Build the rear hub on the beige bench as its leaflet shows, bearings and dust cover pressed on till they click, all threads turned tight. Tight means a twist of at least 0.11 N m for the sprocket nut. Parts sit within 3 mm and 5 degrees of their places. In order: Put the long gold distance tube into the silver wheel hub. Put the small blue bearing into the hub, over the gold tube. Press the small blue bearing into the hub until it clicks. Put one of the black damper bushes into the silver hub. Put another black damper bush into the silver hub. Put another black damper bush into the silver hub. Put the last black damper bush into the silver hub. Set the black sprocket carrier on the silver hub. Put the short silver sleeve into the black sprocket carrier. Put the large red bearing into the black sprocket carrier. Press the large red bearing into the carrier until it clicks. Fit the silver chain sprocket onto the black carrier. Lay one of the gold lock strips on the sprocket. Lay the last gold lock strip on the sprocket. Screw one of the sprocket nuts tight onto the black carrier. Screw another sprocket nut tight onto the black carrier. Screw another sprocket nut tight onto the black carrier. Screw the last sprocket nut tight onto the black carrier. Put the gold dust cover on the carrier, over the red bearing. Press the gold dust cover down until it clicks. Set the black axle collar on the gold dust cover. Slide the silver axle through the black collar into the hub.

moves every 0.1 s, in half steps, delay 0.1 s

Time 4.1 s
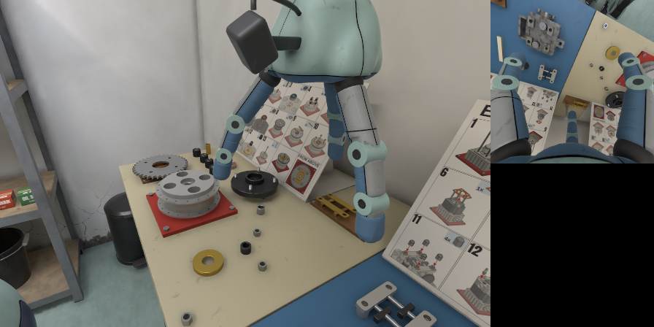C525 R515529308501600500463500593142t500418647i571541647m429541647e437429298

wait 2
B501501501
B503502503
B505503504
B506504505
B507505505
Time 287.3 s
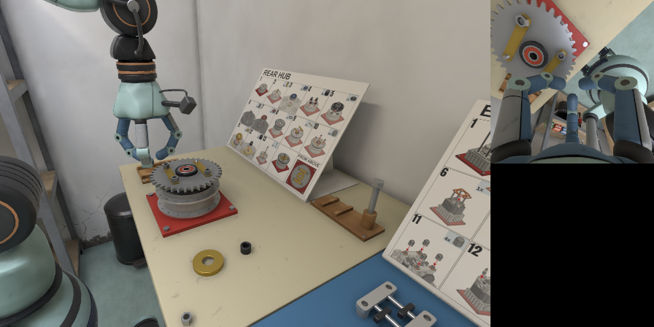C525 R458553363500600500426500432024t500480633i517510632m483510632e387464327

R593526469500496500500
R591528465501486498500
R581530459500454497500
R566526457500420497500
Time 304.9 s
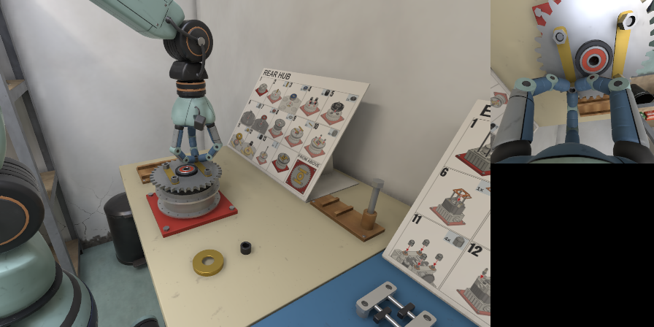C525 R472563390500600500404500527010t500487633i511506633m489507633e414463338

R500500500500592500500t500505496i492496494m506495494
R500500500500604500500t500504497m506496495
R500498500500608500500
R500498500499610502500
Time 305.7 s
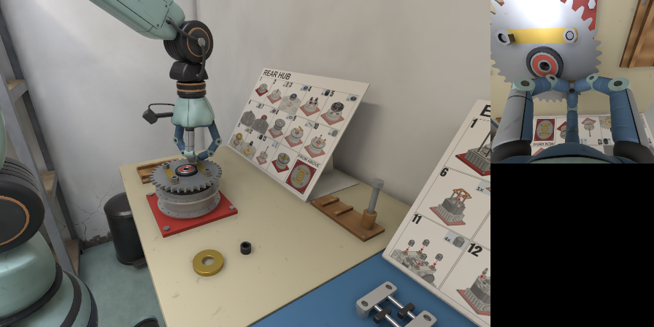C525 R472563390500600501523499597009t500487632i511506632m489506632e414463338

R500498500500614500500
R500498500500610500500
R500498500499610502500
R498498499499612502500
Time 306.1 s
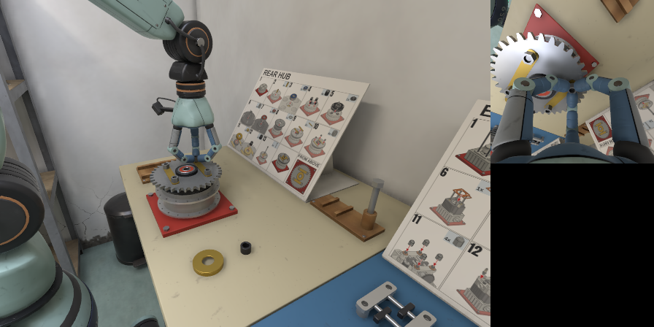C525 R472563390500600501588500548009t500487632i511506632m489506632e414463338

R498498499500612500500
R500498500498612499500
R500498500500610500500
R500498500500612500500
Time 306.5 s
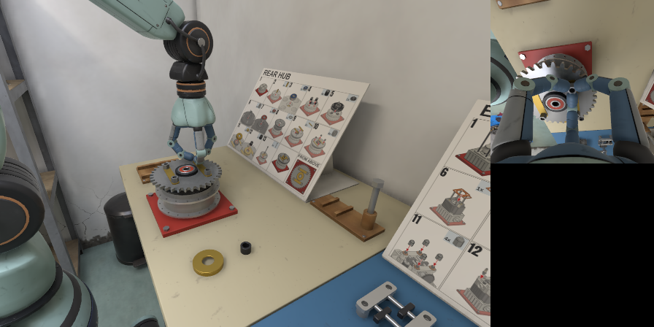C525 R472563390500600500594500466009t500487632i511506632m489506632e414463338

R498498499500612500500
R500498500498612499500
R500498500498612499500
R499498502500612500500i493498496m506495496
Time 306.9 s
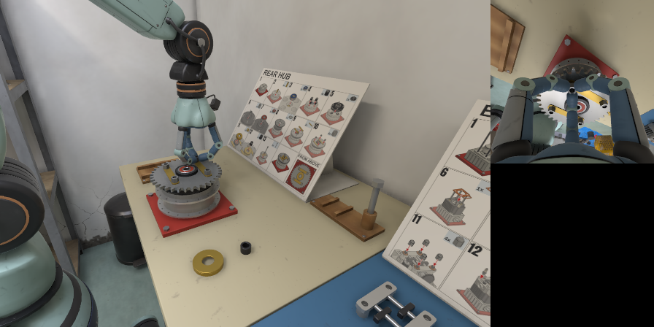C525 R472563389500600500538500407009t500487632i511506632m489506632e414463338

R499498502500610500500
R500498500500606500500
R500498500500592500500
R500498500500570500500
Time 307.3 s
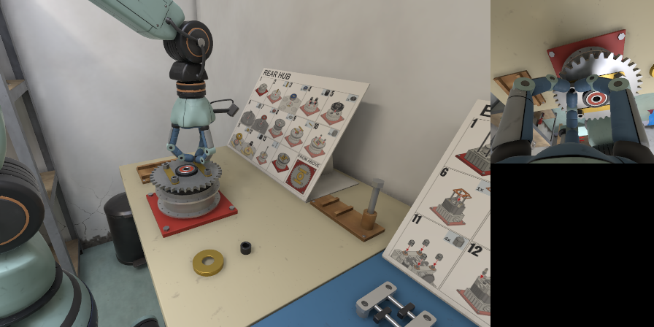C525 R472563389500600501459501409009t500488632i510506633m489506632e414463338

R500498500500538500500
hold
R500498500500502500500
hold
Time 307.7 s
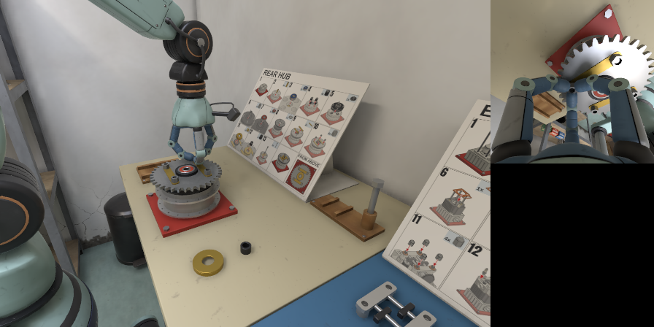C525 R472563389500600501438501422009t500487632i510506633m489506632e414463338

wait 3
R500496500
hold
Ri494496496m507496495
hold
hold
R500496500500492500500t500502499i496498498m503498498
R500496500500482500500t500500499i499500500m500499500
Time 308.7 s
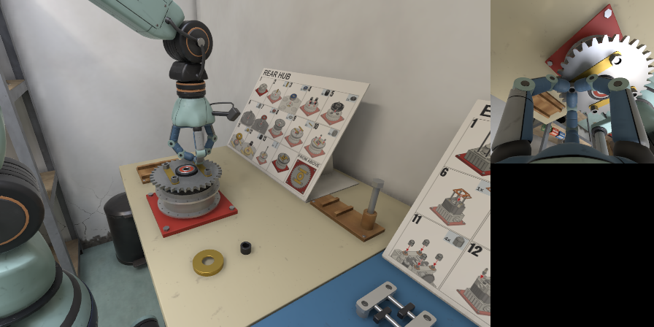C525 R472563389500600501439501421009t500487632i511506633m489506633e414463338

R500498500500462500500t500498500i502501500m498501500
R500498500500440500500t500496499i504502499m497502499
R500498500500418500500
R500500500500396500500t500498500
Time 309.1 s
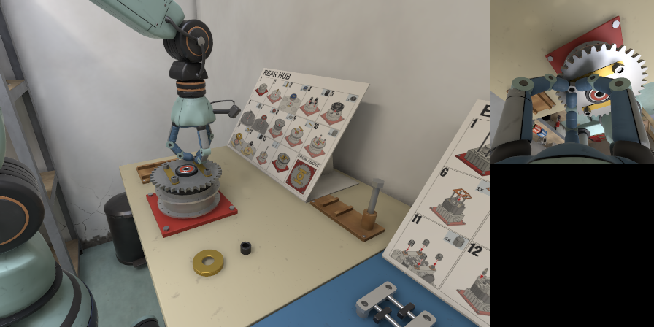C525 R472562389500600500470500405015t500484632i513508633m487507632e414463338

R500502500500388500500m498501500
R500500500500388500500
R500500500500384500500m499501500
R500500500502384501500
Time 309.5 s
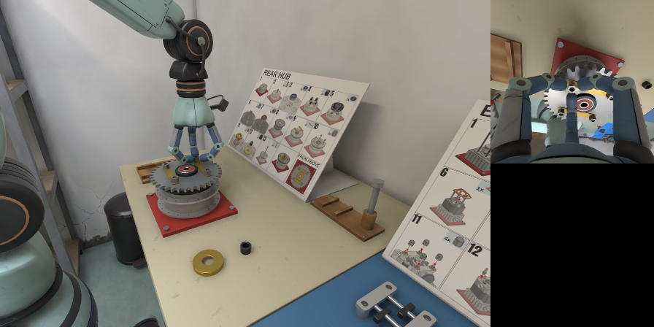C525 R472562389500600500550500414018t500483632i515508633m485508632e414463338

R500500500502386501500
R500500500500386500500
R500500500501384498500
R500500500500386500500
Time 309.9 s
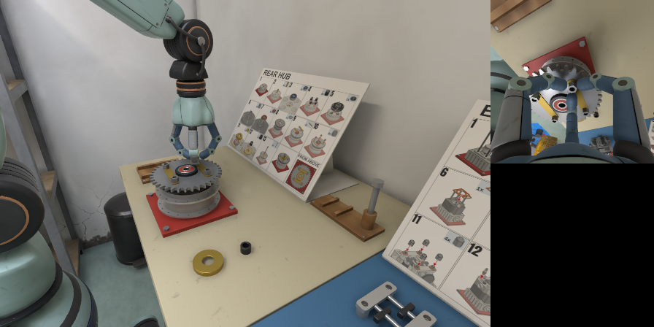C525 R472563389500600500599500483019t500483632i515508633m485508632e414463337

R500500500500388500500
R500502500500384500500
R500502500500386500500
R500500500500384500500
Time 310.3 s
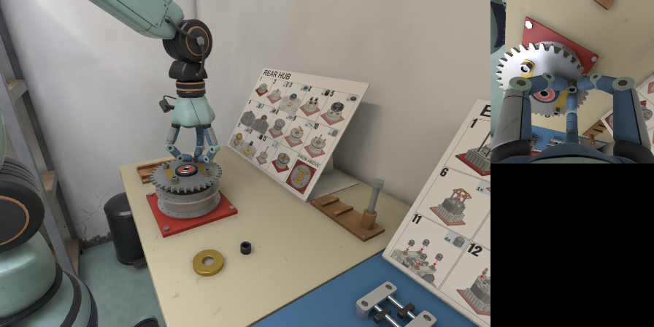C525 R472563389501600500578499563019t500483632i515508633m485508632e414463337

R500500500500386500500
R500500500500386500500
R500500500500386500500
R500500500500386500500
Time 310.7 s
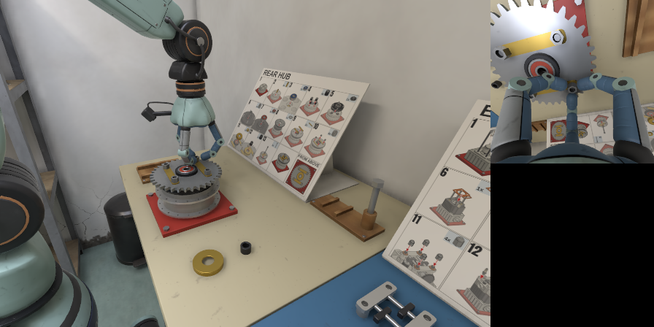C525 R472563389500600500504499600019t500483632i515508633m485508632e414463337

R500500500500384500500
R500500500500386500500
R500500500500386500500
R500500500500388500500
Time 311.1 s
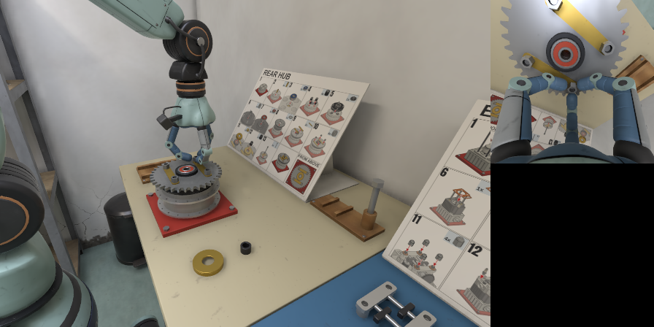C525 R472563389500600500426500568019t500483632i515508633m485508632e414463338

R500500500500406500500
R500500500500430500500
R500500500500460500500
hold
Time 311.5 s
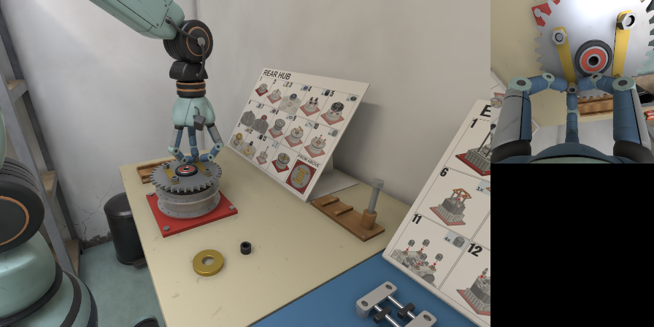C525 R472563389500600500401500511019t500483632i515508633m485508632e414463338

hold
hold
hold
R500502500
hold
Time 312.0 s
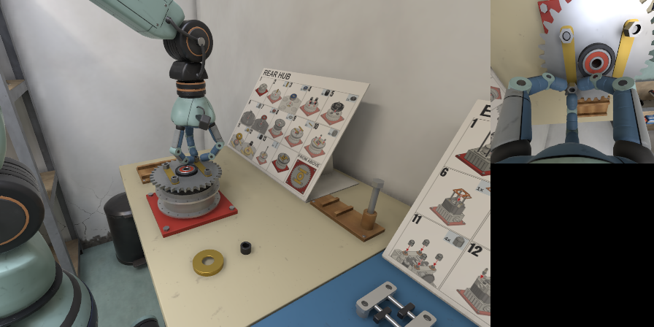C525 R472563389500600500400500509019t500483632i515508633m485508632e414463338

hold
hold
R500500500500504500500t500505500i496498500m504498500
R500500500500508500500
R500500500500516500500i496498500m504498500
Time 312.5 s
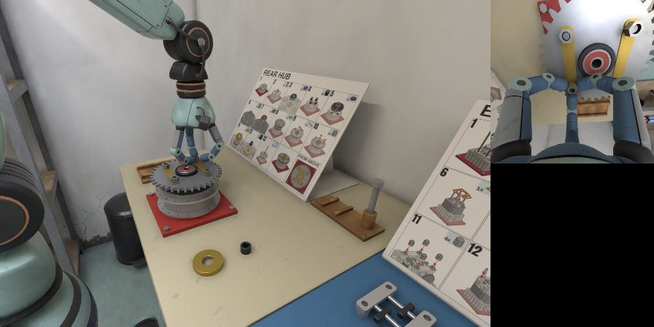C525 R472563389500600500401500511015t500485632i513508633m486508632e414463338

R500500500500528500500t500499500i496497500m504498500
R500500500500550500500t500499500i499499499m501500500
R500500500500570500500t500502499i497498497m503498498
R500500500500590500500t500505497i494498495m505497495
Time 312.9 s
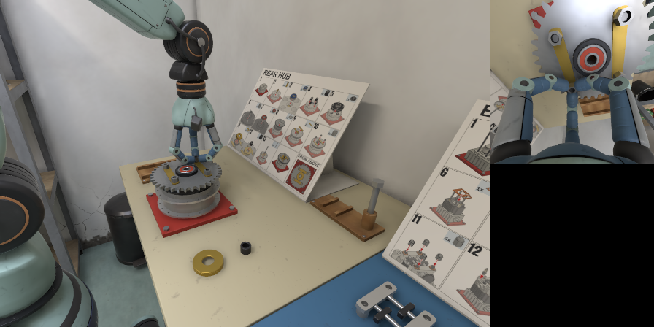C525 R472563389500600500408500539011t500486632i512506633m488507633e414463338

R500500500500606500500t500506497i492497495m506495495
R500500500500610500500
R500500500500610500500
R500500500499610502500
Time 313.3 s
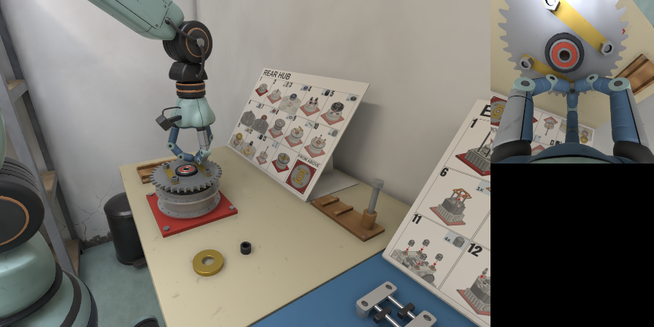C525 R472563389500600501462500592009t500488632i510506632m489506632e414463337

R500498500499612502500i494497496
R500498500500612500500
R500500500500612500500
R500500500500612500500
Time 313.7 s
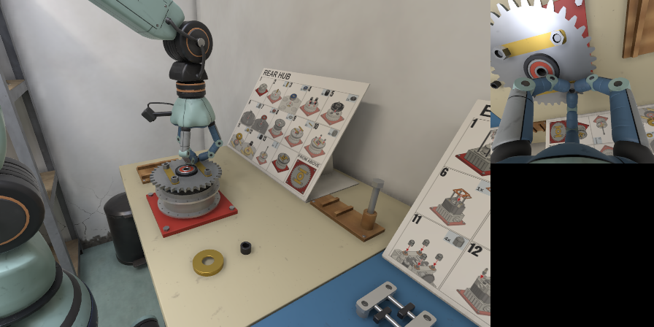C525 R472563390500600500543499590009t500488632i510506632m489506632e414463338

R500498500500612500500
R500498500500612500500
R500500500500610500500
R500500500500612500500
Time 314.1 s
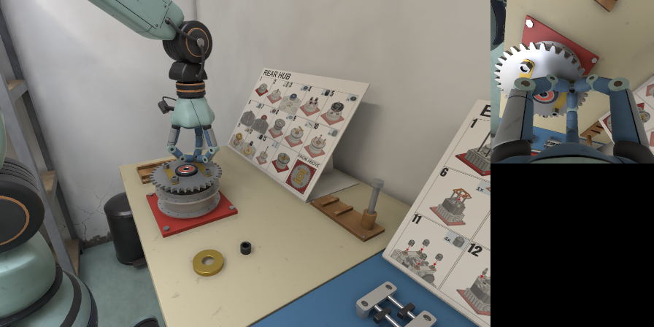C525 R472563390500600500596500528009t500488632i510506632m489506632e414463338

R500498500500610500500
R500498500500610500500
R498498499500610500500
R498498499500610500500
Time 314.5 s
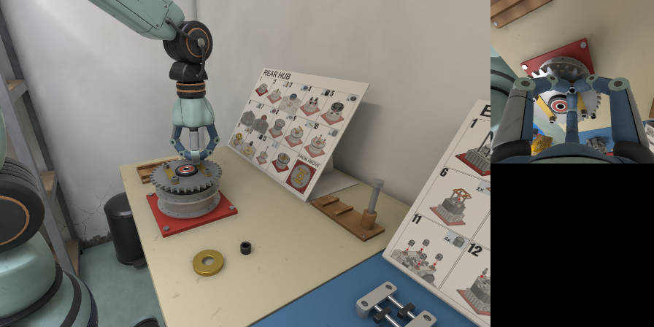C525 R472563390500600500585500448009t500488632i510506632m489506632e414463338

R500500500500612500500
R500500500500612500500
R498498499500612500500
R498498499500612500500
